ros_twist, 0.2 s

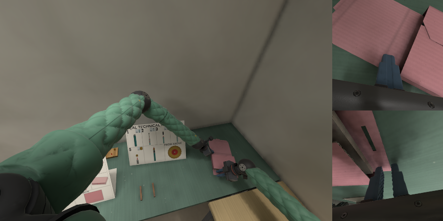R 632 -180 22, 3 52 -85, -97 -19 -15, 15. L 791 -128 23, 33 -62 -71, -88 -47 0, 0. Base. Camera 146 24 909, 73 25 -64, 33 -94 -1

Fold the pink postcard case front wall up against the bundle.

right_twist: {linear: {x: 0.000, y: 0.002, z: -0.030}, angular: {x: 0.00, y: -0.04, z: 0.00}}
right_gripper: {position: 0.012}
left_twist: {linear: {x: -0.005, y: 0.004, z: -0.065}, angular: {x: 0.00, y: 0.00, z: 0.04}}
left_gripper: {position: 0.000}
cmd_vel: {linear: {x: 0.000, y: 0.000}, angular: {z: 0.00}}
